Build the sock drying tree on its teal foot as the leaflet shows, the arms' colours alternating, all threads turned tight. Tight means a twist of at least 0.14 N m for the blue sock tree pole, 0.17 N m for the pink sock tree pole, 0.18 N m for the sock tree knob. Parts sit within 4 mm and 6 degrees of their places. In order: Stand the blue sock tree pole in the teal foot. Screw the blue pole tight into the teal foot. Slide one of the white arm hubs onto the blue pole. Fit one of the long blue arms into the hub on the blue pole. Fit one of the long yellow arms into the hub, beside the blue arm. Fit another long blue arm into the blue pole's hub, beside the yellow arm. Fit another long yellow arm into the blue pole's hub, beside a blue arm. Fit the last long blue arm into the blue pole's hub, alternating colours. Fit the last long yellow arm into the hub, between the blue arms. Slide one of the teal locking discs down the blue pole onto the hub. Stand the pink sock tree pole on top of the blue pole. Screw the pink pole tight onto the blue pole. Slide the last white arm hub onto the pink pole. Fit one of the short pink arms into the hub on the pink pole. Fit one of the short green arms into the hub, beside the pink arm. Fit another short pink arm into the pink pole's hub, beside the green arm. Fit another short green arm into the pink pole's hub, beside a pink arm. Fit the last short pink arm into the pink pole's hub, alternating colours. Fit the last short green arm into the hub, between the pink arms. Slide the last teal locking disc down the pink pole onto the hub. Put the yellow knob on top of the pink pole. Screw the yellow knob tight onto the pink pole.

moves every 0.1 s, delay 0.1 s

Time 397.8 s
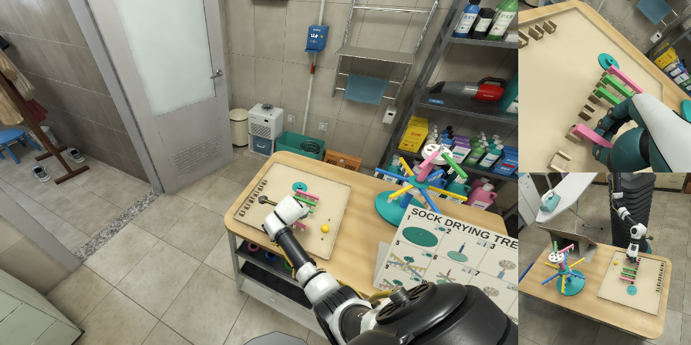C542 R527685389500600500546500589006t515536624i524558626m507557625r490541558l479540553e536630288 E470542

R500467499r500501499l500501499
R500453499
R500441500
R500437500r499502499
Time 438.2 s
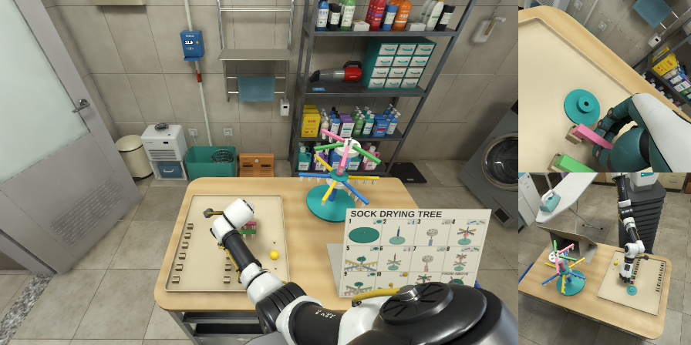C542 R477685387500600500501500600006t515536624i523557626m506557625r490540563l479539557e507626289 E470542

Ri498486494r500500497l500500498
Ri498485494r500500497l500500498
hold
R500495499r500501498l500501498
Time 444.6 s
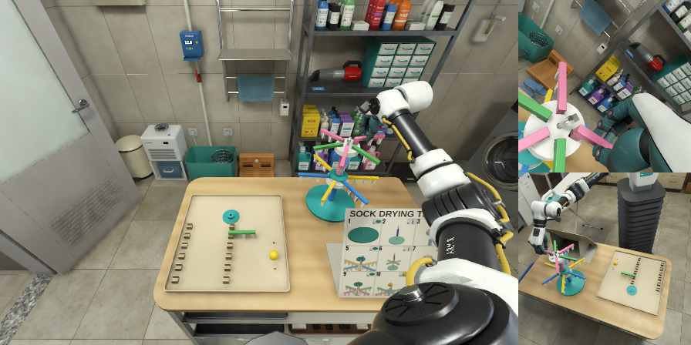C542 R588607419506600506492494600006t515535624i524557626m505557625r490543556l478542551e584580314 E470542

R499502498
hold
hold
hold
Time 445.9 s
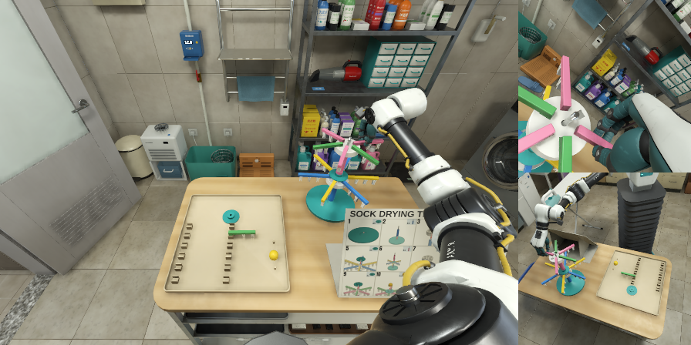C542 R588612418507600506501494600006t515535624i524556626m507557625r490543556l478542551e585582311 E470542

R498498488500521499500
R496498489500521500500
R496498489500521500500
R495498490499520500500
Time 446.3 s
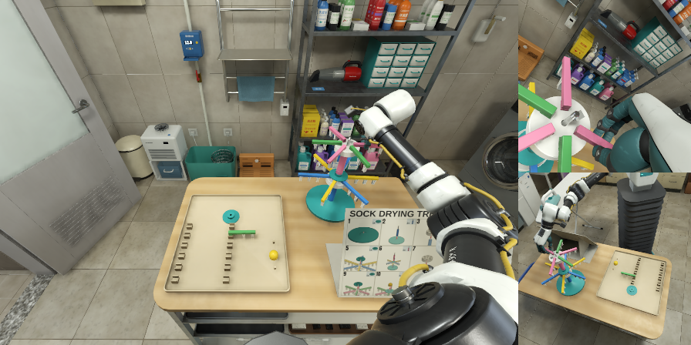C542 R587612414509600504529493596006t515535624i524556626m507557625r490543556l478542551e586584310 E470542

R494499490499520500500t504524490
R493498490500520500500
R493499490500520499500
R493499491500520499500
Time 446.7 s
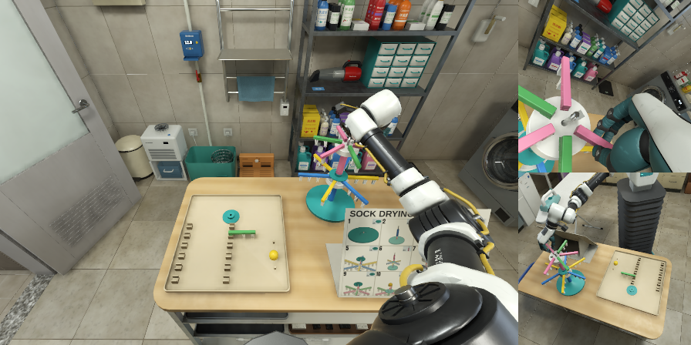C542 R586612410509600502553494584006t515535624i524556626m507557625r490543556l478542551e580590312 E470542

R493499492499521500500
R492498492499521500500
R492498492499520500500
R492499493500519499500
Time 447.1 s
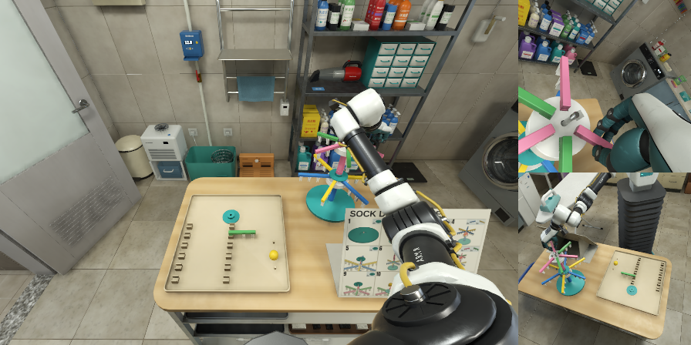C542 R583612407509600499575494566006t515535624i524556626m507557625r490543556l478542551e569596316 E470542

R494499495500513499500
hold
hold
hold
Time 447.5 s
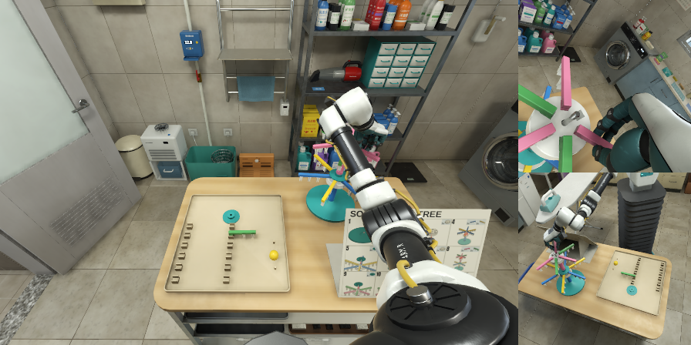C542 R581612406509600497585493552006t515535624i524556626m507557625r490543556l478542551e562597320 E470542

hold
hold
R499498499
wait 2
Rt502512496i498493497m499494497
Rt501500500i500499500m500499500
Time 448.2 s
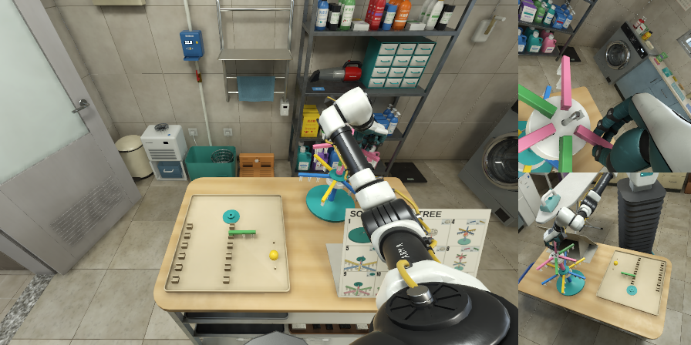C542 R581612406509600497585493552006t515535624i524556626m507557625r490543556l478542551e562597320 E470542

Rt500498500i500502500m500502500
Rt500497500i500504500m500504500
Rt500495500i500509500m500507500r500499502l500499501
Rt500495500i500507500r501496503l501498505
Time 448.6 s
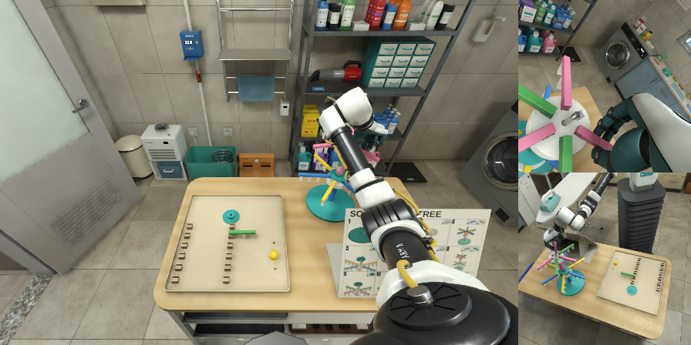C542 R581612406509600497585494552012t515532624i524559626m507559625r490543556l478542551e562597320 E470542

Rt500498500i500503500r500499505l500499503
Rm499501500r500499503l501499505
R500495499t500501500i499499500m499500500r500501505l501499504
R500490499
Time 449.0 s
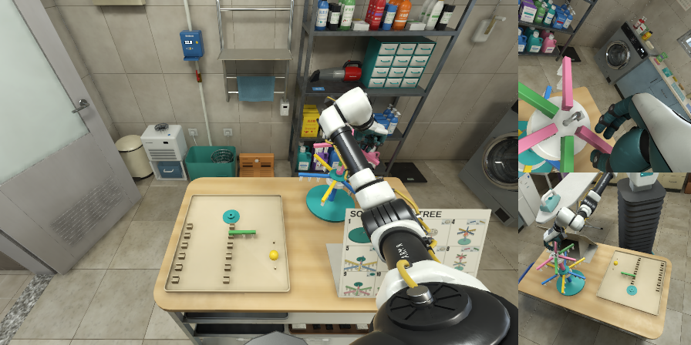C542 R581612406509600497585494552021t515528624i524565626m507565626r490541560l478540555e562597320 E470542

R499478498r500501503l500500502
R497463498500499500500r500500502l500500501
R486460498500494501500
R468470498500488502500r500499501
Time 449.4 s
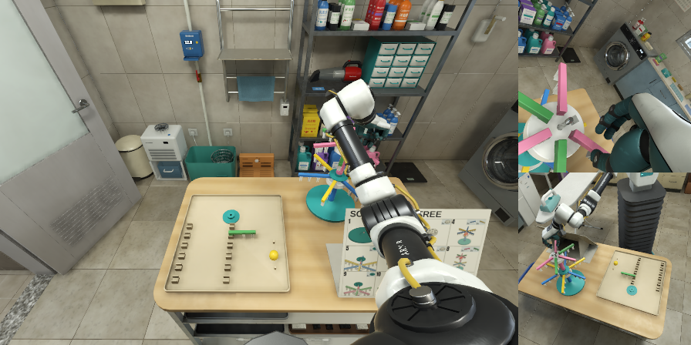C542 R581605406509600497585494552020t515529624i523564626m506565625r490541565l478540559e561595322 E470542

R453486497500482503500r500499501
R447495496500479503500
R446504494500479503500
R447514492500479503500
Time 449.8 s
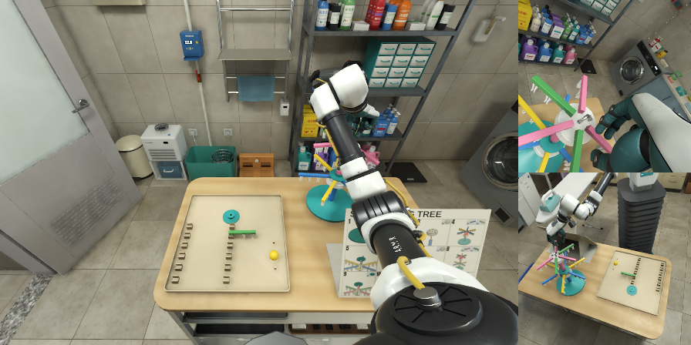C542 R564598405506600499570496571020t515529624i523564626m506565625r490540566l479539559e554597323 E470542

R453527488499482503500
R461540484499485503500
R471548482500489502500
R478553480500492502500
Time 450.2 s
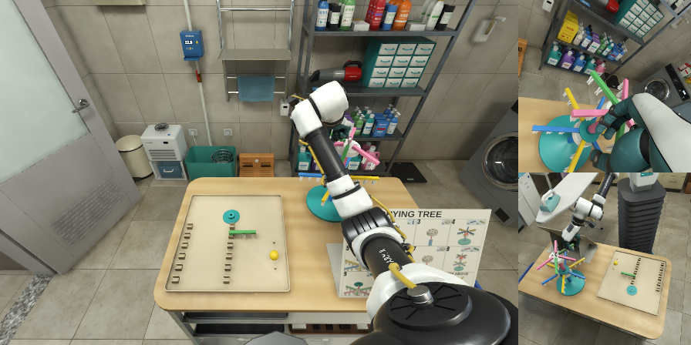C542 R548607402504600499554499584020t515529624i523564626m506565625r490540566l479539559e552605318 E470542

R482554480500494502500
R483555480500495501500
R482556480500494501500
R482555480500494501500
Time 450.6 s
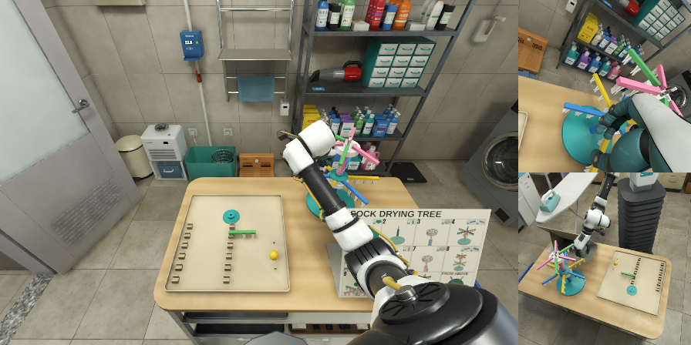C542 R540629395502600500546499589020t515529624i523564626m506565625r490540566l479539559e554616306 E470542

R482555480500494501500
R482556480500494501500
R484551481500495501500
R488539485500496501500
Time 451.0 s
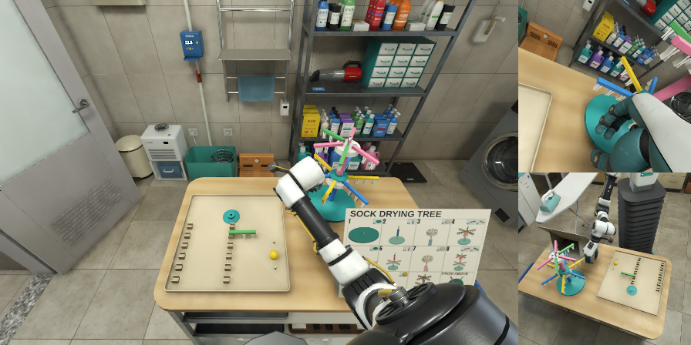C542 R533651388501600500538500592020t515529624i523564626m506565625r490540566l479539559e551625293 E470542

R492525490501497501500
R496511495
hold
R499499500500500500500
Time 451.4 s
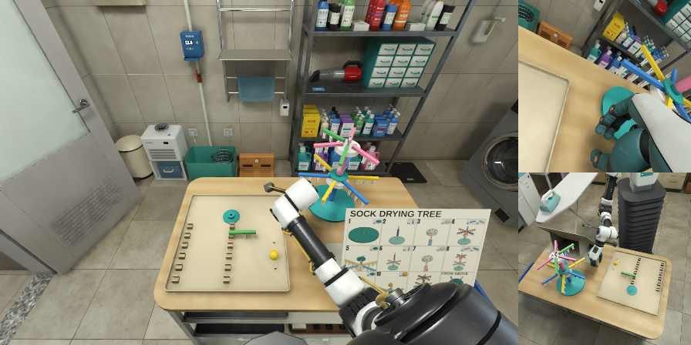C542 R530662384500600500534500594020t515529624i523564626m506565625r490540566l479539559e549628286 E470542

hold
R499498499
B500500501
R499498499 B498501509
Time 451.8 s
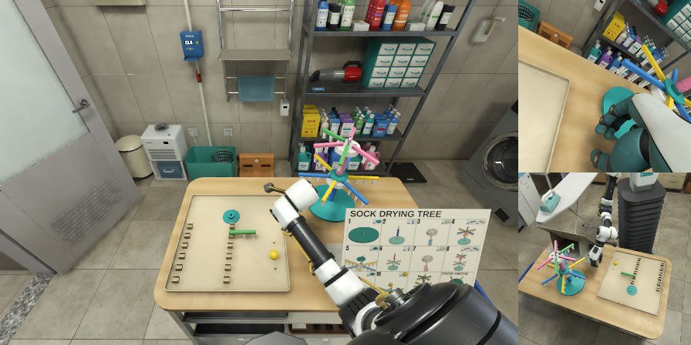C542 R530663384500600500534500594020t515529624i523564626m506565625r490540566l479539559e549628286 E470542

B496504525
B493506542
B490508555
B488509564
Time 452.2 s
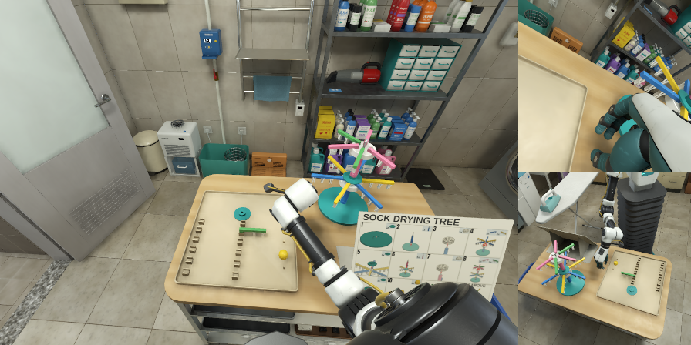C542 R529663384500600500534500594020t515529624i523564626m506565625r490540566l479539559e549628285 E470542

B487510568
B488509564
B489508558
B492506544
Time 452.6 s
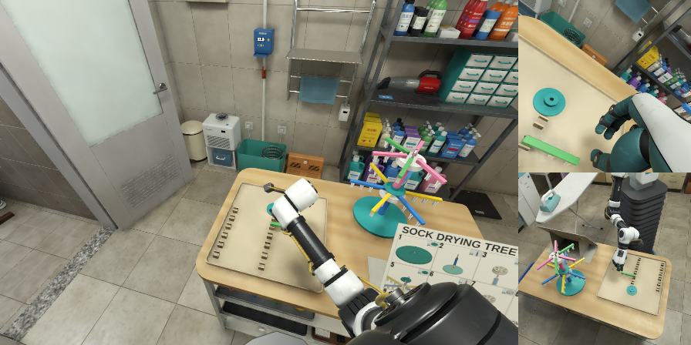C542 R530662384500600500534500594020t515529624i523564626m506565625r490540566l479539559e550628286 E470542

B495504527
B498502511
hold
hold
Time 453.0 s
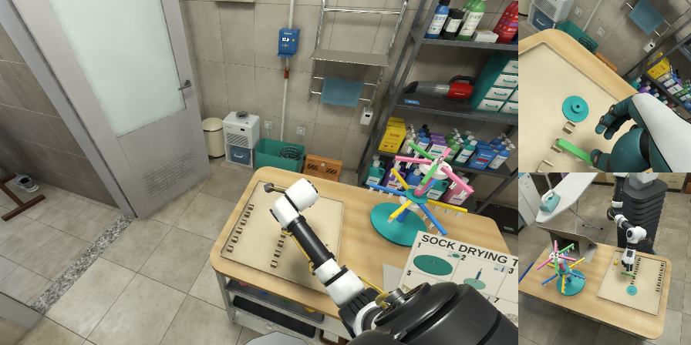C542 R530662385500600500534500594020t515529624i523564626m506565625r490540566l479539559e549628287 E470542

hold
hold
R500514498
R501529497
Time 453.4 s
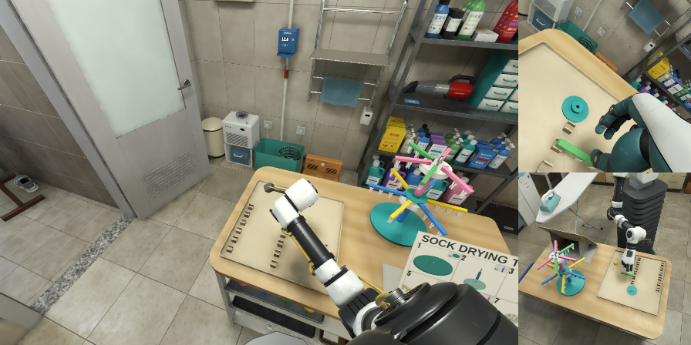C542 R530663384500600500534500594020t515529624i523564626m506565625r490540566l479539559e549628286 E470542

R502536497
R501529499
R500517500
R499507499
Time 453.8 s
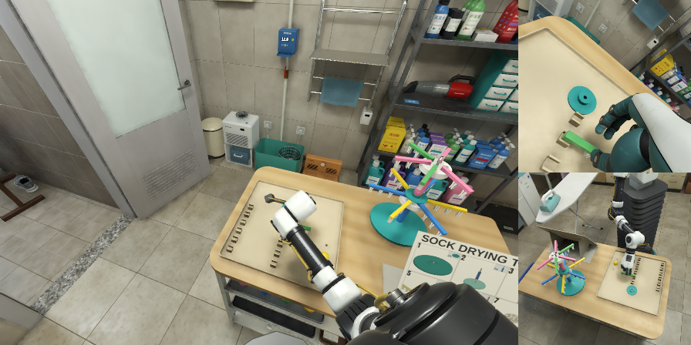C542 R530676384500600500534500594020t515529624i523564626m506565625r490540566l479539559e546630283 E470542

hold
hold
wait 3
R500498501
hold
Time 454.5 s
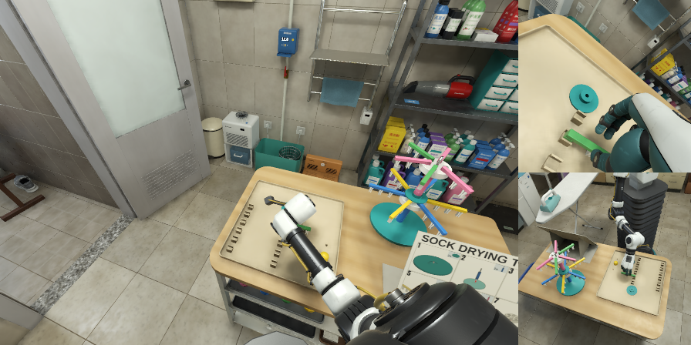C542 R530676384500600500534500594020t515529624i523564626m506565625r490540566l479539559e546630283 E470542

hold
hold
R498509499
R498519499
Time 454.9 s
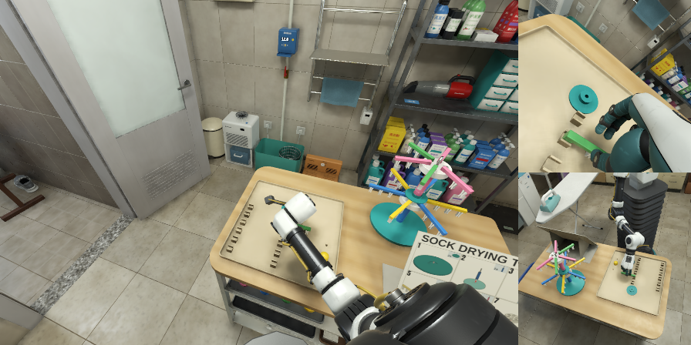C542 R530676384500600500534500594020t515529624i523564626m506565625r490540566l479539559e546630284 E470542

R498523499
R499517499
R499509499
hold
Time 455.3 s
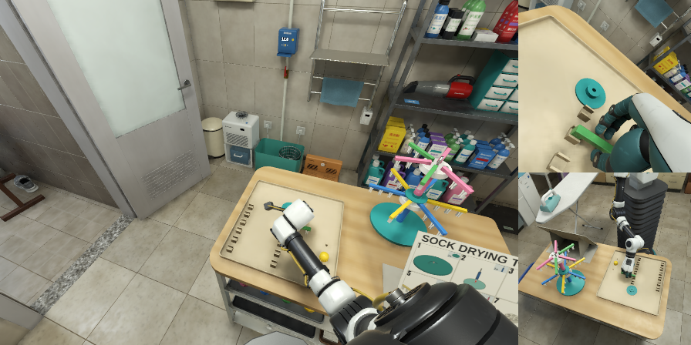C542 R530684384500600500534500594020t515529624i523564626m506565625r490540566l479539559e544630283 E470542

hold
hold
Rt500504500i500494500m500495500
hold
Rt500504500i500493499m500494499
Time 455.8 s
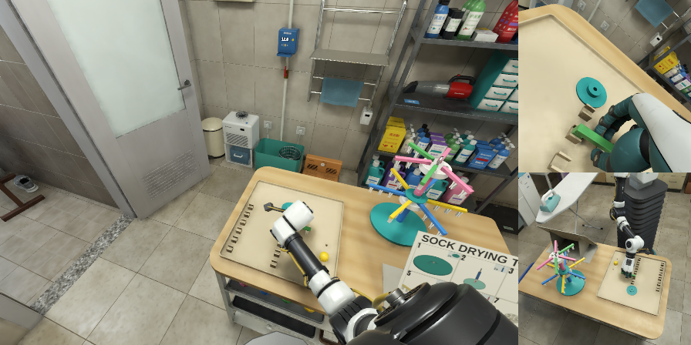C542 R530685384500600500534500594015t515531624i524561626m506562626r490540566l479539559e544630283 E470542

Rt500504500i500493499m500494499
Rt500499500i500499500m500495500
Rm500498501
Rt501510497i499495498m500498498r500500499
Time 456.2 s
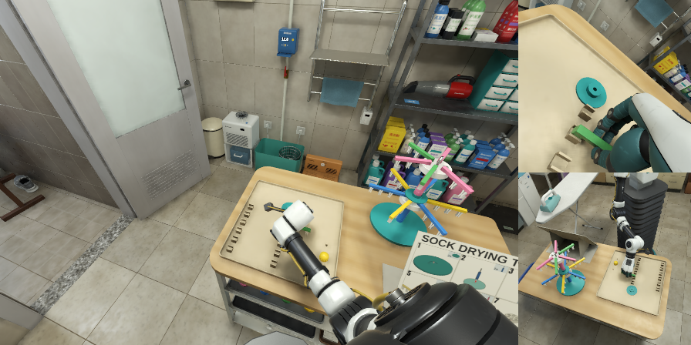C542 R530685384500600500534500594010t515532625i524557626m506556626r490540566l479539559e544630283 E470542

Rt502521493i498490496m499494496r500500497l500500497
Rt502527490i497486495m499490494l501500497
Rt502524490r500500497
Rt502523491i498486494m500489494r500500497l501501498
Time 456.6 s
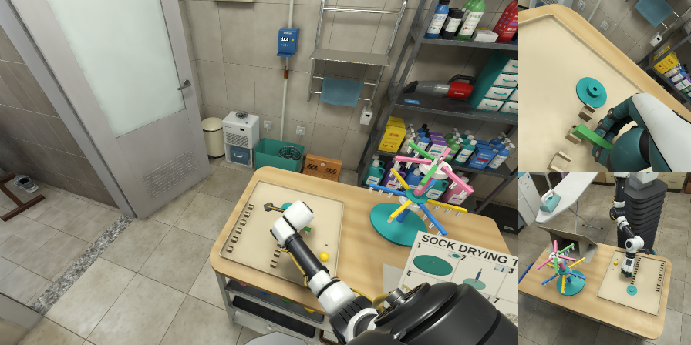C542 R530685384500600500534500594007t515535624i523557626m506557625r490540563l479539557e544630283 E470542

Rr500500497l500500498
Rr500500497l500500498
Rr500500497l500500498
hold
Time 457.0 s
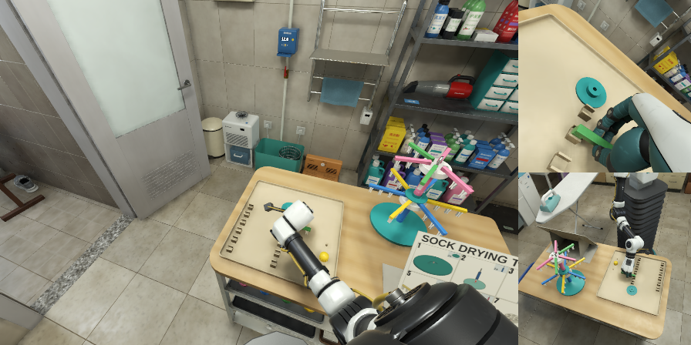C542 R530685384500600500534500594006t515535624i525556625m507557625r490540560l479540554e544630283 E470542

Rr500501498l500501498
R499495499
R499490499
R500479499r499501499l500501499
R500464499
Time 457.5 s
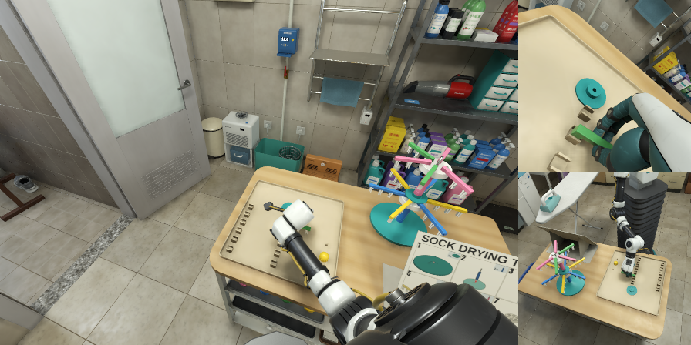C542 R530683384500600500534500594006t515535624i525556625m507556625r491541557l479541552e544630283 E470542

R500449499
R499441500t503523490i496487495r500502499
R501437501
R502436503500499499500
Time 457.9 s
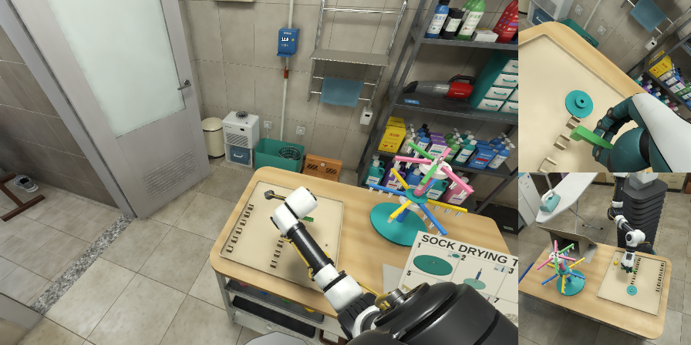C542 R530664384500600500534500594006t515535624i524556625m507557625r490543556l478542551e550628286 E470542

R506436507500497499500
R510438512499496500500
R516441517499495500500
R520444522500493500500
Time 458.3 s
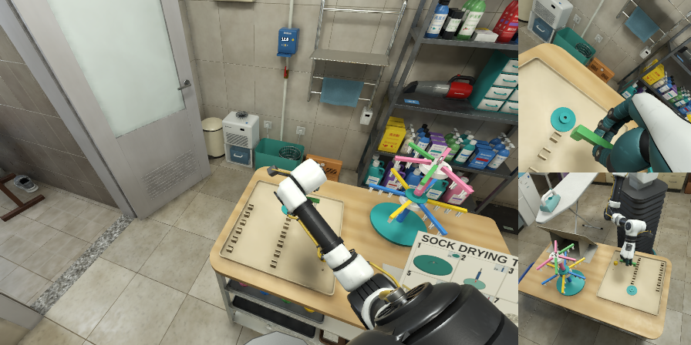C542 R533641388500600500531500595006t515535624i523557626m507557625r490543556l478542551e558620297 E470542

R524447525500492500500
R526449528500491500500
R527450529500491500500
R527451529500491500500
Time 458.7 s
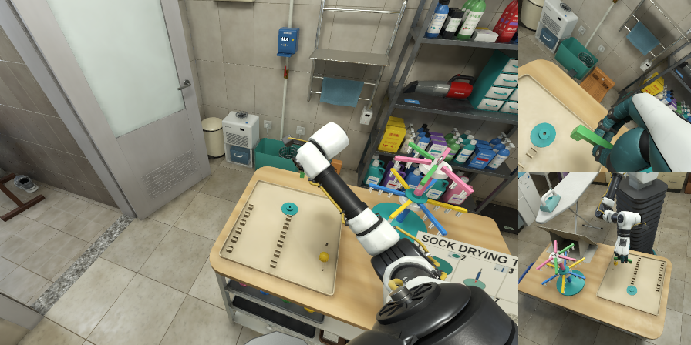C542 R541623396500600500522500598006t515535623i523557626m507557625r490543556l478542551e568609306 E470542

R527451529500491500500
R527451529501491500500
R527451529501491500500
R528451530501491500500
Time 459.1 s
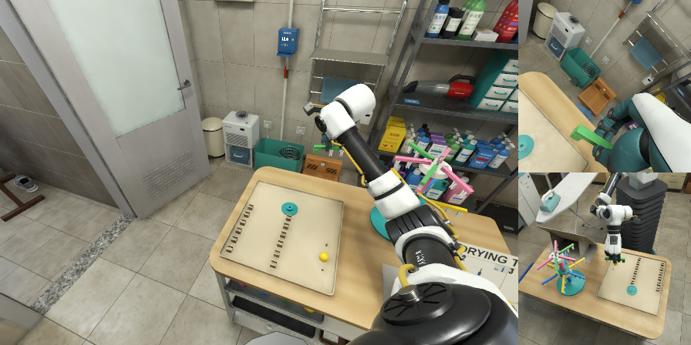C542 R554603409500600500508500600006t515535623i523557626m507557625r490543556l478542551e571592318 E470542

R524456526500492500500
R519465521500493500500
R511477512501495500500
R505488505
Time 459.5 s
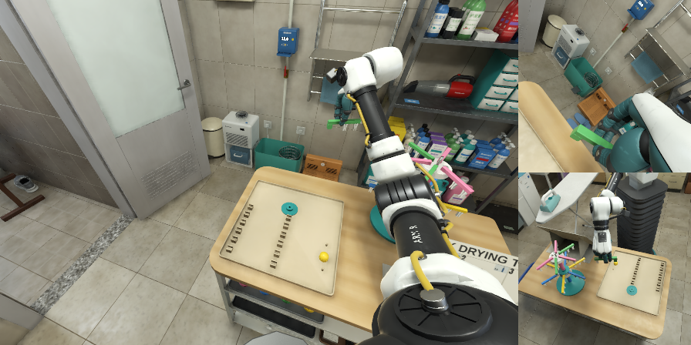C542 R562589418499600499498501600006t515535623i523557626m507557625r490543556l478542551e565583326 E470542

hold
R500498498t504522492m498488494
R500498498
R499498498500500499500
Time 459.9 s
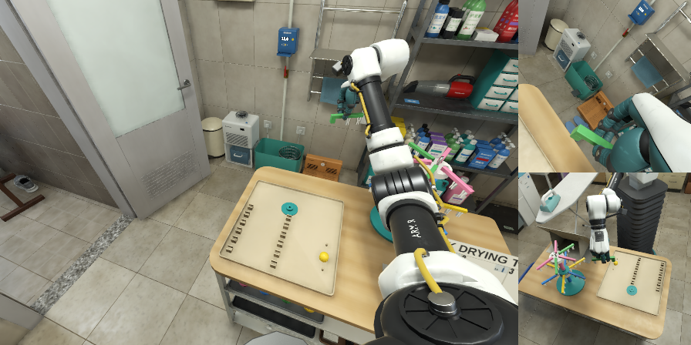C542 R564586420500600500496500600006t515535624i523557626m506557625r490543556l478542551e564581328 E470542

R499498498
B499498497
Rt503523491m500490495 B498492485
B495483469
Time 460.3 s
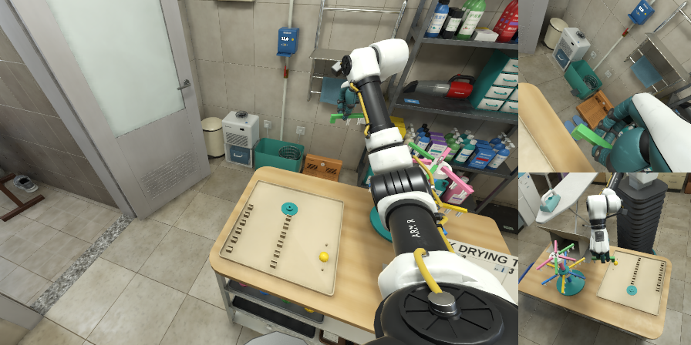C542 R564586419501600500496500600006t516535624i523557626m505556624r490543556l478542551e564581328 E470542

B493475455
B490469444
B489466437
B488464435
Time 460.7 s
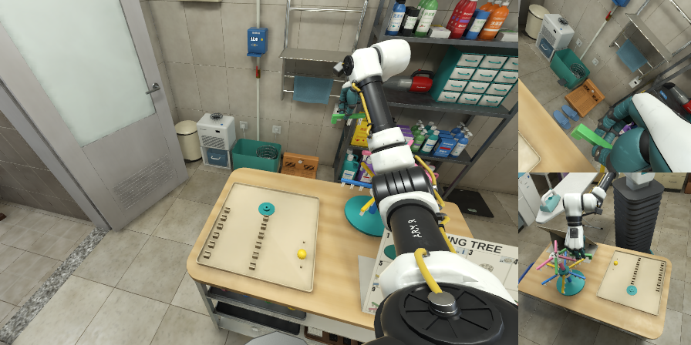C542 R565587420501600500496500600006t516535624i523557626m505556625r490543556l478542551e565581327 E470542

B489466438
B491472448
Rt502523491 B493479460
B496486474
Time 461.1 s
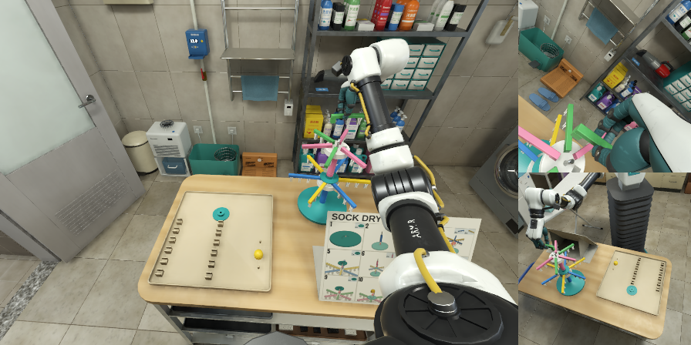C542 R563587419500600500496500600006t516535624i523557626m505556625r490543556l478542551e561581327 E470542

R496497499500500500500
hold
R497499500
hold
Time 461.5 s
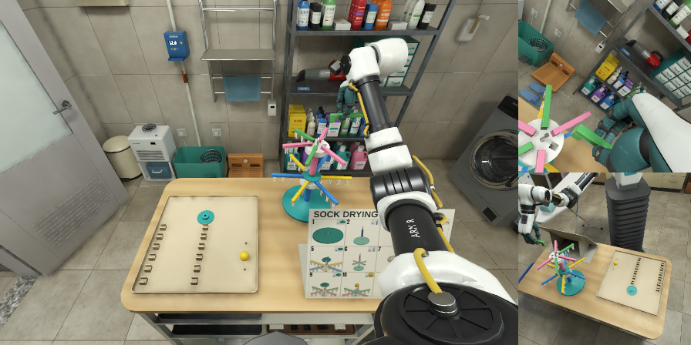C542 R563586419500600500496500600006t515535624i523557626m505556625r490543556l478542551e562581328 E470542

hold
hold
hold
hold
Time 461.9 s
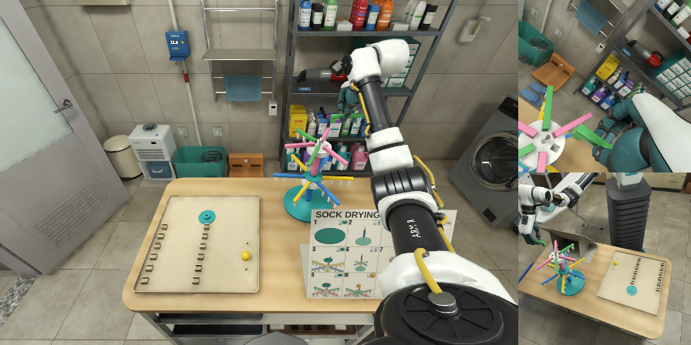C542 R564586420500600500496500600006t515535624i523557626m505556625r490543556l478542551e563581328 E470542

hold
hold
hold
R499513497500500501500t501523491
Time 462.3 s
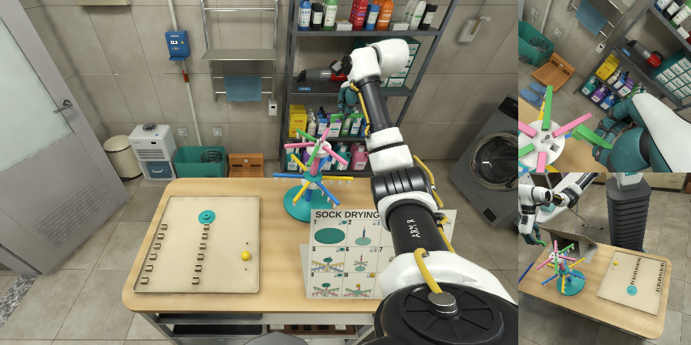C542 R564586419500600500496500600006t515535624i523557626m505556625r490543556l478542551e563581328 E470542

R499529495499499501500
R499542494499499502500
R500542495
R500535496499500501500
